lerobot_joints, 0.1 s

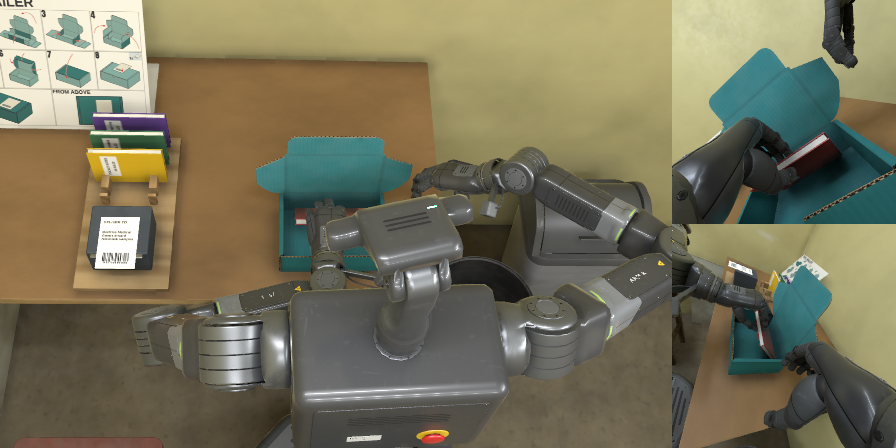R joints 58 61 -74 111 91 -43 -14, 407 -163 953, -8 18 -98, 57 82 10, 72, tips 15 3 125, 21 90 126, 4 90 126, -13 91 122, -27 91 109. L joints 27 28 -78 113 -42 -76 84, 424 36 892, 62 -3 -79, -78 5 -62, 11, tips 15 -30 124, 22 -57 126, 4 -56 126, -13 -55 122, -28 -53 109. Torso joints 375. Base. Camera -437 170 2420, 48 -8 -87, -7 -100 5
{"right_j1.pos": 58.3, "right_j2.pos": 61.4, "right_j3.pos": -73.8, "right_j4.pos": 110.5, "right_j5.pos": 91.1, "right_j6.pos": -43.2, "right_j7.pos": -13.6, "right_grip.pos": 75, "right_thumb_x.pos": 14.8, "right_thumb_y.pos": 3.0, "right_thumb_z.pos": 124.6, "right_index_x.pos": 21.1, "right_index_y.pos": 90.5, "right_index_z.pos": 125.5, "right_middle_x.pos": 4.0, "right_middle_y.pos": 90.3, "right_middle_z.pos": 125.8, "right_ring_x.pos": -12.7, "right_ring_y.pos": 91.0, "right_ring_z.pos": 121.8, "right_little_x.pos": -26.9, "right_little_y.pos": 91.0, "right_little_z.pos": 108.5, "left_j1.pos": 26.9, "left_j2.pos": 27.5, "left_j3.pos": -77.7, "left_j4.pos": 112.8, "left_j5.pos": -42.4, "left_j6.pos": -75.6, "left_j7.pos": 84.2, "left_grip.pos": 12, "left_thumb_x.pos": 15.1, "left_thumb_y.pos": -30.4, "left_thumb_z.pos": 124.4, "left_index_x.pos": 21.6, "left_index_y.pos": -56.5, "left_index_z.pos": 126.0, "left_middle_x.pos": 3.9, "left_middle_y.pos": -56.5, "left_middle_z.pos": 125.6, "left_ring_x.pos": -12.6, "left_ring_y.pos": -55.5, "left_ring_z.pos": 121.6, "left_little_x.pos": -27.6, "left_little_y.pos": -53.4, "left_little_z.pos": 109.1, "t1.pos": 374.9, "forward.pos": 0.0, "left.pos": 0.0, "turn_left.pos": 0.0}

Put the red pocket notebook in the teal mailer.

{"right_j1.pos": 58.3, "right_j2.pos": 61.4, "right_j3.pos": -73.8, "right_j4.pos": 110.5, "right_j5.pos": 91.1, "right_j6.pos": -43.2, "right_j7.pos": -13.6, "right_grip.pos": 75, "right_thumb_x.pos": 14.9, "right_thumb_y.pos": 3.1, "right_thumb_z.pos": 124.6, "right_index_x.pos": 21.0, "right_index_y.pos": 90.7, "right_index_z.pos": 125.5, "right_middle_x.pos": 4.0, "right_middle_y.pos": 90.5, "right_middle_z.pos": 125.8, "right_ring_x.pos": -12.6, "right_ring_y.pos": 90.6, "right_ring_z.pos": 121.8, "right_little_x.pos": -27.4, "right_little_y.pos": 92.2, "right_little_z.pos": 108.0, "left_j1.pos": 27.5, "left_j2.pos": 26.6, "left_j3.pos": -75.4, "left_j4.pos": 113.6, "left_j5.pos": -33.7, "left_j6.pos": -77.3, "left_j7.pos": 80.3, "left_grip.pos": 15, "left_thumb_x.pos": 15.1, "left_thumb_y.pos": -29.4, "left_thumb_z.pos": 124.4, "left_index_x.pos": 21.6, "left_index_y.pos": -59.5, "left_index_z.pos": 126.0, "left_middle_x.pos": 3.9, "left_middle_y.pos": -59.5, "left_middle_z.pos": 125.6, "left_ring_x.pos": -12.6, "left_ring_y.pos": -58.5, "left_ring_z.pos": 121.6, "left_little_x.pos": -27.6, "left_little_y.pos": -56.4, "left_little_z.pos": 109.1, "t1.pos": 374.9, "forward.pos": -0.1, "left.pos": 0.1, "turn_left.pos": 0.0}
